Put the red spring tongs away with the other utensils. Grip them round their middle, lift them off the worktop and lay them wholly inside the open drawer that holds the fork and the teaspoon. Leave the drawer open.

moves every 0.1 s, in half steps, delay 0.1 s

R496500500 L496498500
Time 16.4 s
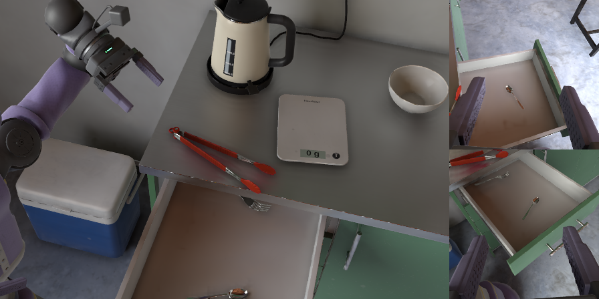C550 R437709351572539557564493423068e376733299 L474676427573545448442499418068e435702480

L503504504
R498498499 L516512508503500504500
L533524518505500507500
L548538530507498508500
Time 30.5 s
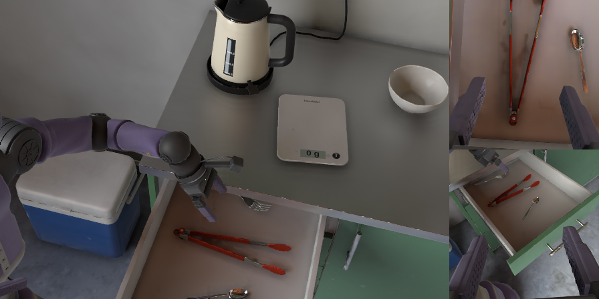C550 R437709350572539557564493423068e376733299 L506765433548587487474500403068e438744466

L497498501
hold
hold
hold
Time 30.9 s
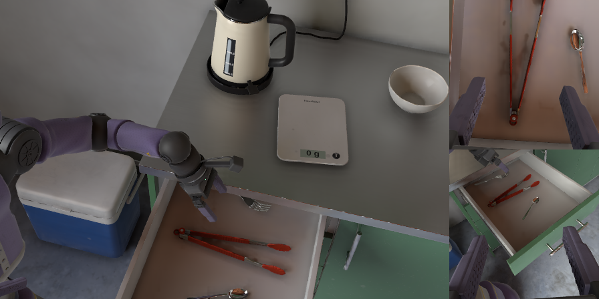C550 R437709350572539557564493423068e376733299 L506765433548587487474500403068e438744466

done
